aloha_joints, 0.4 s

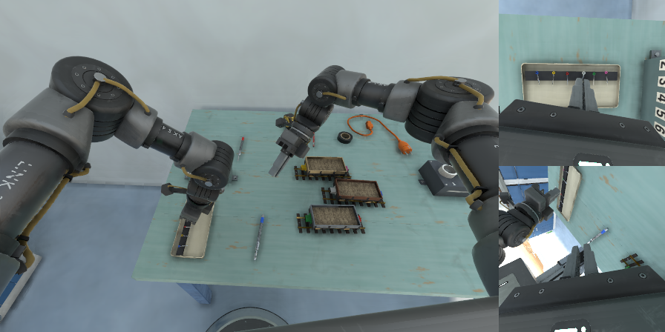R joints 85 27 -97 74 -71 46 -77, 510 -125 990, -46 58 -67, 41 -53 -74, 9. L joints 95 -5 -132 101 -70 -6 83, 466 138 871, 15 36 -92, 93 -37 0, 2. Torso joints 793. Base. Head -6 50. Camera 127 -8 1484, 64 -7 -76, -11 -99 0
[1.663, -0.082, -2.298, 1.765, -1.230, -0.098, 1.440, 0.01, 1.492, 0.468, -1.694, 1.284, -1.234, 0.802, -1.345, 0.08, 0.793, 0.000, 0.000, 0.000, -0.109, 0.870]

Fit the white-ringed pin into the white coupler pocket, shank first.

[1.685, -0.061, -2.289, 1.816, -1.209, -0.133, 1.390, 0.05, 1.487, 0.471, -1.688, 1.295, -1.231, 0.793, -1.337, 0.09, 0.793, 0.000, 0.000, 0.000, -0.108, 0.870]
